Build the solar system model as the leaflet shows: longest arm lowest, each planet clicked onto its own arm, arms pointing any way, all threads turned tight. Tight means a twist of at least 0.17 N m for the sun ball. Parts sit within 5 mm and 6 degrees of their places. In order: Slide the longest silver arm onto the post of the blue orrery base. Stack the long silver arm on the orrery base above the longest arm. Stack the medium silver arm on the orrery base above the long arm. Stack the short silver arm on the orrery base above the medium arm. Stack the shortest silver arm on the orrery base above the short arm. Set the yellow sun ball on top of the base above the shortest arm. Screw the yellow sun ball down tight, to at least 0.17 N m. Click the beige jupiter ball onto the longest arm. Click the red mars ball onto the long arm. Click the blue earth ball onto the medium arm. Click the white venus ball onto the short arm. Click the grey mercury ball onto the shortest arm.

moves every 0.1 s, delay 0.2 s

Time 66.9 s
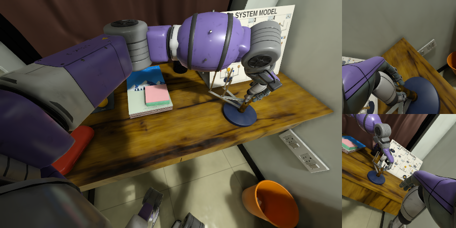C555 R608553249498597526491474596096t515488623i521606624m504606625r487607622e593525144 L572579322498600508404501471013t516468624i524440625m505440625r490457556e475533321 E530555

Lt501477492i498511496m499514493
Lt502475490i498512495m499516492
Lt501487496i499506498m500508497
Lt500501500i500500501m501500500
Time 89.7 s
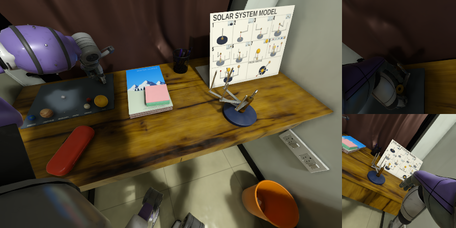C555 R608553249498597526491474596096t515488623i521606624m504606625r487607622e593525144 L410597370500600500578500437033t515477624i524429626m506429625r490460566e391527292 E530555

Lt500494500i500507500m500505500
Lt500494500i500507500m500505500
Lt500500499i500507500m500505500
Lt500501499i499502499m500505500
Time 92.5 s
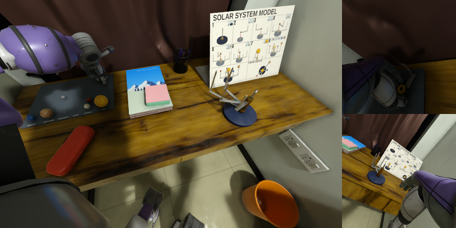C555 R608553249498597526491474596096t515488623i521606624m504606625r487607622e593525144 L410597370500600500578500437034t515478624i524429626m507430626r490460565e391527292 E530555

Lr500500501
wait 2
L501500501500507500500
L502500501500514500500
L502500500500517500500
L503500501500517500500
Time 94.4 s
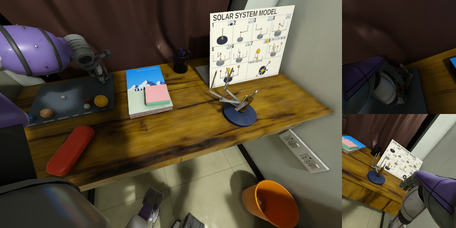C555 R608553249498597526491474596096t515488623i521606624m504606625r487607622e593525144 L410597371500600500559500419018t515473625i524440626m507440626r490460566e388525289 E530555

Lt500493498i499504499m499502498
Lt501485496i499508498m499504497r500500497
Lt501481495i499510498m499505497
Lt502481495i498511497m500507497r500500497
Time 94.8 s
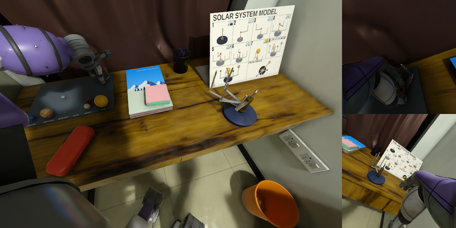C555 R608553249498597526491474596096t515488623i521606624m504606625r487607622e593525144 L411597371500600500559500419015t515472624i524440625m506444625r490460566e388525289 E530555

Lt502481494i497512496r500500497
Li497513495r500500497
Lr500500497
Lt503482494r500499497
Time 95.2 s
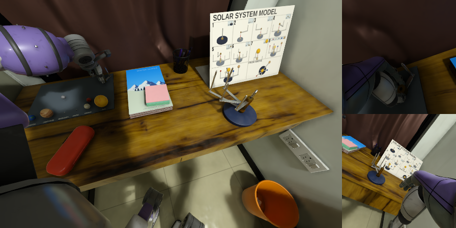C555 R608553249498597526491474596096t515488623i521606624m504606625r487607622e593525144 L411597371500600500559500419012t514470624i524440626m506445625r490460562e388525289 E530555

Lt502486496i498509497m500505498r500500498
Lt501495499i499503499m500502499r500500501
Lt500501500i500499500m500499500
Lt500501500i500499500m500499500
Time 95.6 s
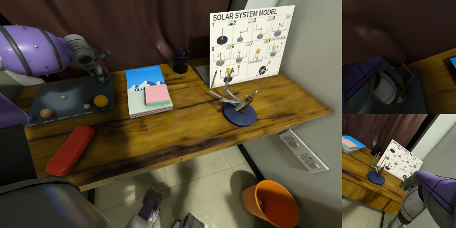C555 R608553249498597526491474596096t515488623i521606624m504606625r487607622e593525144 L411597371500600500559500419012t514470624i524441626m507445625r490459558e388525289 E530555

Lt500501500i500498500m500498500
Lt500502500i500498500m500497500
Lt500505500i500493500m500492500r500500501
Lt500508500i500490500m500487501r500500503
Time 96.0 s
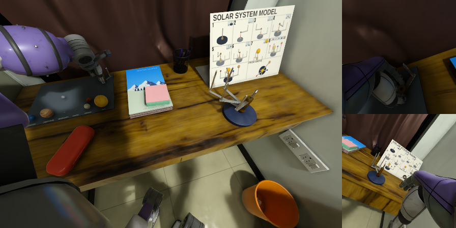C555 R608553249498597526491474596096t515488623i521606624m504606625r487607622e593525144 L411597371500600500559500419017t514472624i524438626m507443625r490460560e388525289 E530555

Lt501505500r500500504
Lt501501500i499496499r500500504
hold
Lr500500502
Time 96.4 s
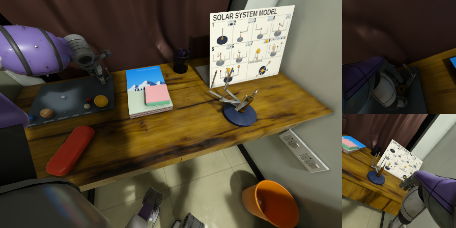C555 R608553249498597526491474596096t515488623i521606624m504606625r487607622e593525144 L411597371500600500559500419034t515479624i524429626m507431626r490460564e388525289 E530555

Lt500499500
Li500501500
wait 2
L501500500500507500500
L502500500500514500500
L503500500500517500500
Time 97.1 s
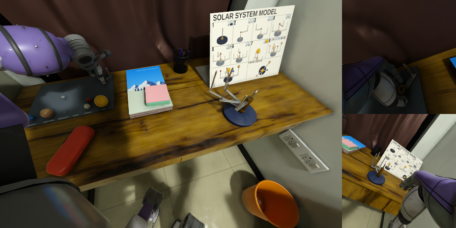C555 R608553249498597526491474596096t515488623i521606624m504606625r487607622e593525144 L411597371500600500558500419033t515477624i523429625m507430626r490460566e388525289 E530555

L503500500500517500500
L501500501500511500500
hold
L500500500
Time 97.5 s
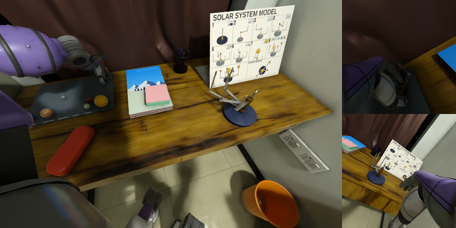C555 R608553249498597526491474596096t515488623i521606624m504606625r487607622e593525144 L412597371500600500538500408033t515477624i523429625m507430626r490460566e387523286 E530555

Lt500497500i500502500m500504499
Lt500495500i500504500m500506499
Lt500495500
Lt500496500i500504500m500504500
Lt500496500i500504500m500504500
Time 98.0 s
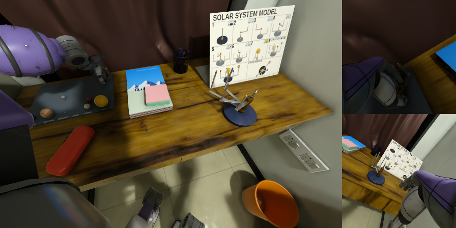C555 R608553249498597526491474596096t515488623i521606624m504606625r487607622e593525144 L412597371500600500537500407028t515475624i523431625m507433625r490460566e386522286 E530555

Lt500496500i500504500m500504500
Lt500496500i500504500m500504500
Lt500501500i500505500m500504500
Lt500494498i500502499m500502499
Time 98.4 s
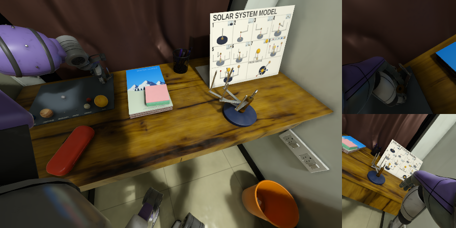C555 R608553249498597526491474596096t515488623i521606624m504606625r487607622e593525144 L412597371500600500537500407018t515470624i523436625m507438625r490460566e386522286 E530555

Lt501482495i499506498m499506497r500500497
Lt503472489i498510496m499509495
Lt503473489i498513495m499511494r500500497
Li498515495m500512495r500500497
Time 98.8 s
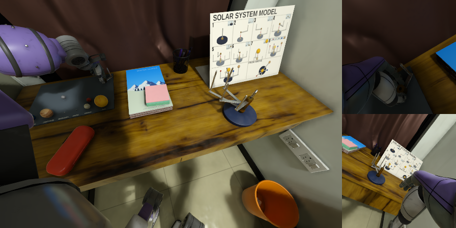C555 R608553249498597526491474596096t515488623i521606624m504606625r487607622e593525144 L412597371500600500537500407015t515468624i524437625m506440625r490460565e386522286 E530555

Lt503476491i498517495
Li497517494r500500497
Lt503476490r500500497
hold
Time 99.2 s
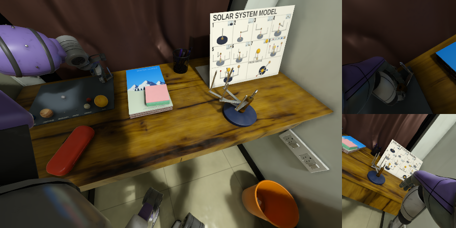C555 R608553249498597526491474596096t515488623i521606624m504606625r487607622e593525144 L412597371500600500537500407012t515466623i525437626m507441625r490460561e386522286 E530555

Lt502481493i498512496m499508496
Lt501493498i499504499m500503499r500500501
Lt500501500i500499500m500499500
Lt500501500m500498500
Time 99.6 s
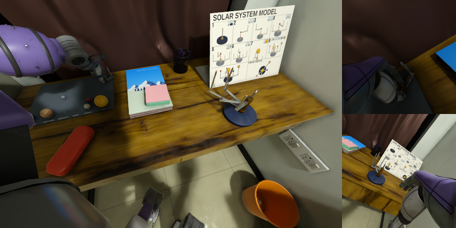C555 R608553249498597526491474596096t515488623i521606624m504606625r487607622e593525144 L412597371500600500537500407012t515466624i524437625m507441625r490460558e386522286 E530555

Lt500501500i500498500m500498500
Lt500501500i500498500m500498500
Lt500505500i500494500m500493500r500500501
Lt500508500i500493500m500491500r500500504
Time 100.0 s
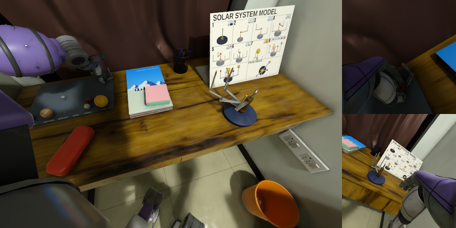C555 R608553249498597526491474596096t515488623i521606624m504606625r487607622e593525144 L412597371500600500537500407017t515469624i524435626m507439625r490460560e386522286 E530555

Li500496500r500500505
Lm500496501r500500504
Lr500500503
hold
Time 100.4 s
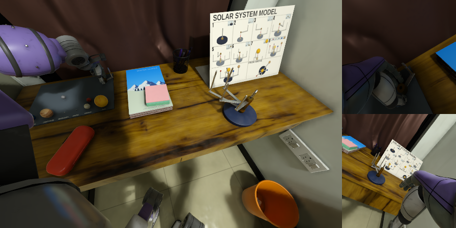C555 R608553249498597526491474596096t515488623i521606624m504606625r487607622e593525144 L412597371500600500537500407031t515476624i524429626m507431625r490460563e386522286 E530555

hold
hold
L501500500500493500500
L501500501500485500500
L502500501500482500500
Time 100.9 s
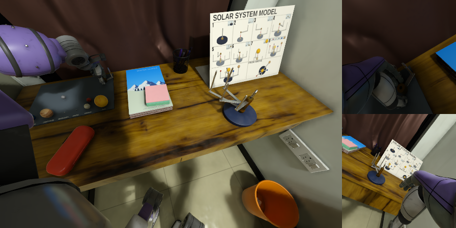C555 R608553249498597526491474596096t515488623i521606624m504606625r487607622e593525144 L412597371500600500537500407033t515477624i524429626m507429626r490460566e386522286 E530555

L501500501500482500500
L501500501500481500500
L500500501500481501500
L501500501500482501500
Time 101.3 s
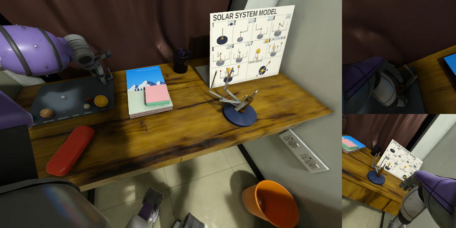C555 R608553249498597526491474596096t515488623i521606624m504606625r487607622e593525144 L412597371501600500557500418033t515477624i524429626m507429626r490460566e388525289 E530555

L501500501500484500500
L501500500500490500500
L500500500
L500500500500499500500
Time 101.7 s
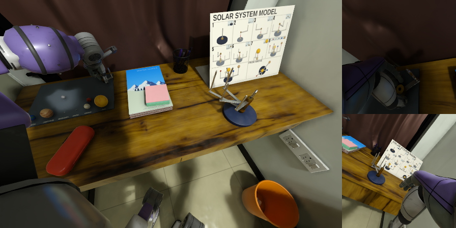C555 R608553249498597526491474596096t515488623i521606624m504606625r487607622e593525144 L412597372500600500576500436033t515477624i524429626m507429626r490460566e392528294 E530555

Lt500498500i500504500m500504500
Lt500495500i500506500m500506500
Li500506500m500506500
Lt500496500i499506499m500506499
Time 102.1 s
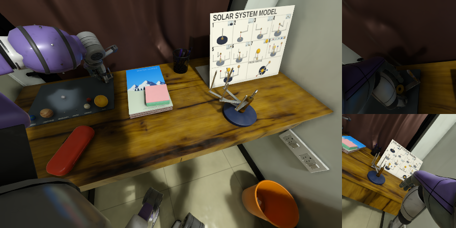C555 R608553249498597526491474596096t515488623i521606624m504606625r487607622e593525144 L412597372500600500579500439032t515477624i524430626m507430626r490460566e392529294 E530555

Lt500496500i499506499m500506499
Li500505500m500506500
Lt500501500m500502500
Lt500495499i500501500m499502499
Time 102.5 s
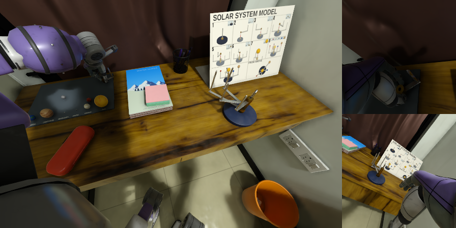C555 R608553249498597526491474596096t515488623i521606624m504606625r487607622e593525144 L412597372500600500579500439018t515472624i523438625m507438625r490460566e392529294 E530555

Lt502483495i499505498m499506497r500500498
Lt503473491i498509496m499510495r500500497
Lt503473490i498512495m500512494
Lt502474490i497514494m500514493r500500497
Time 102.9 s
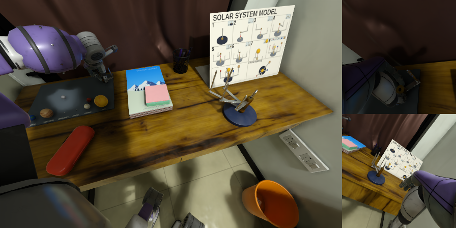C555 R608553249498597526491474596096t515488623i521606624m504606625r487607622e593525144 L412597372500600500579500439015t515470624i524440625m506440625r490460566e392529294 E530555

Li497515494r500500497
Lt501482494i498511497m499510496
Lt501483494i498510497r500500497
L500498500t501482494
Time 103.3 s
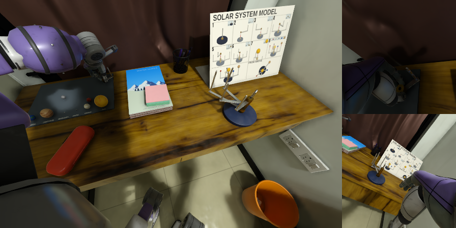C555 R608553249498597526491474596096t515488623i521606624m504606625r487607622e593525144 L412597372500600500579500439013t516468624i524440625m507440625r490460561e392529294 E530555

L500489500r500499497
L501476501500501500500
L506461502500502500500
L513451504500504500500m500509496r500499499
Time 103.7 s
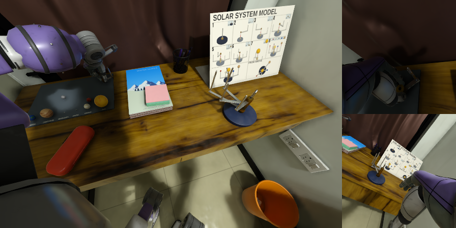C555 R608553249498597526491474596096t515488623i521606624m504606625r487607622e593525144 L412595372500600500579500439013t516468624i524439625m506441625r490459558e392528294 E530555

L523451507500506500500t501479493i498512496m500510496
L533456509499507500500t501477491i498513495m500512495r500499499
L542462511500507500500t502474490i497514494m499513494e520502524
L547467512500508500500
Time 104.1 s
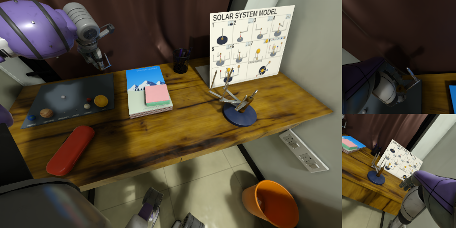C555 R608553249498597526491474596096t515488623i521606624m504606625r487607622e593525144 L418577373500600500575500434013t516468624i524440625m506440625r490458557e392527295 E530555

L551472511500509500500
L553479509500509500500r500499500
L554483508500509500500
L556485507500509500500
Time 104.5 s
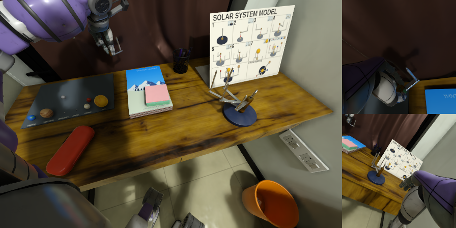C555 R608553249498597526491474596096t515488623i521606624m504606625r487607622e593525144 L436563378500600500567500426013t515468624i523440625m505441625r490457556e402528305 E530555

L556488504500509500500
L558490502500510500500
L557492499500510500500e536497517
L557494496500510500500e535498514
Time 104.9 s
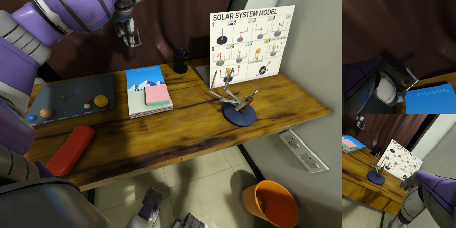C555 R608553249498597526491474596096t515488623i521606624m504606625r487607622e593525144 L460557381500600500557500418013t515468624i523440625m505441625r490457556e416529315 E530555

L558495493501510500500e535498512
L557497491501511499500e534499510
L557498488500511499500t501474490e534499508
L556498485500511500500e537499507
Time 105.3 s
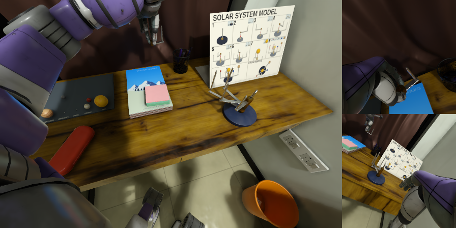C555 R608553249498597526491474596096t515488623i521606624m504606625r487607622e593525144 L483554379500600500545500411013t515468624i523440625m505441625r490456556e432528322 E530555

L555499482500510500500e537499505
L553500479500510500500t501478492i498513496m501511495e535499503
L552500476500510499500t500483494i499510497m501508496e533500501
L553500474500511499500e536499500
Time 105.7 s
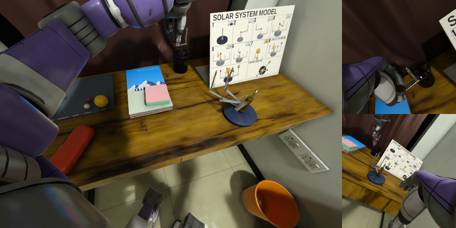C555 R608553249498597526491474596096t515488623i521606624m504606625r487607622e593525144 L507553374500600500530500405013t515468624i523440625m505441625r490456556e447528325 E530555

L550500472500511500500e535499498
L550500469500510500500i498510496e535500496
L547499467500510499500e533498495
L546500464500510499500e532491494
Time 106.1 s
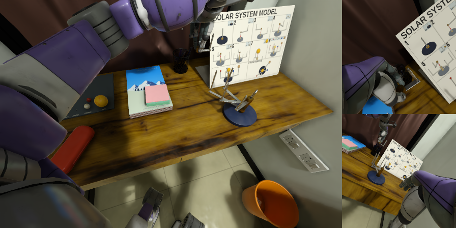C555 R608553249498597526491474596096t515488623i521606624m504606625r487607622e593525144 L529553363500600500515500401013t514468624i524440625m506440625r490456556e462527325 E530555

L544499462500510500500e530488493
L543500461500509500500t502481494i498511496m500510496e532491491
L542500459500510500500t502482494i498510496m500509496e533487489
L541500458500510499500e529478488
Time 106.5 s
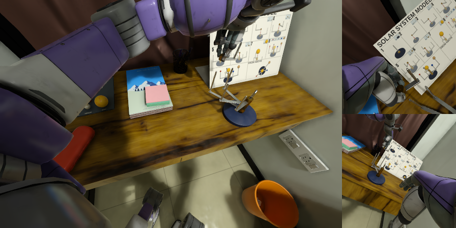C555 R608553249498597526491474596096t515488623i521606624m504606625r487607622e593525144 L548553349500600500502500400013t514469624i524440625m506440625r490456556e475525322 E530555

L538502457500509499500t502480494e529475486
L534508459499508500500t502478492i498512496m499511495e528485485
L526514468499507500500t503475491i497513495m499512494
L514519482500504500500t503474490i497514495m499513494
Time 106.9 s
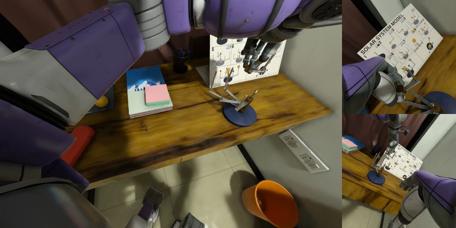C555 R608553249498597526491474596096t515488623i521606624m504606625r487607622e593525144 L565554332500600501488501401013t514469624i524440625m506440625r490456556e487517317 E530555

L505515493t503477491i497513495m500511494
L502505498500501499500t502482494i498510496m501509496
hold
hold
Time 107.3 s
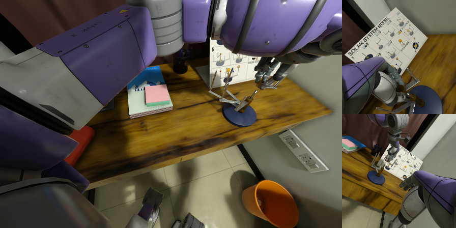C555 R608553249498597526491474596096t515488623i521606624m504606625r487607622e593525144 L572560322500600500482500402013t514468624i523440625m505441625r490456556e494519314 E530555

Lm499508496
hold
L500503500
L500509500
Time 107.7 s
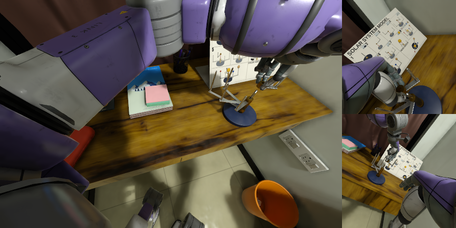C555 R608553249498597526491474596096t515488623i521606624m504606625r487607622e593525144 L572560322500600500481500402014t515469624i523440625m507441625r490456556e494519314 E530555

L500512500499500500500
L500512501
L500513501
L500517500
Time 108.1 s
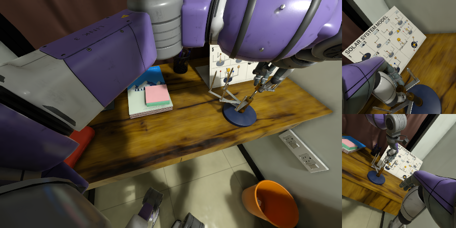C555 R608553249498597526491474596096t515488623i521606624m504606625r487607622e593525144 L573564322500600499481500402013t515469624i523440625m506441625r490456556e494521314 E530555

L500519500
L500520500
L500516500
L500508500
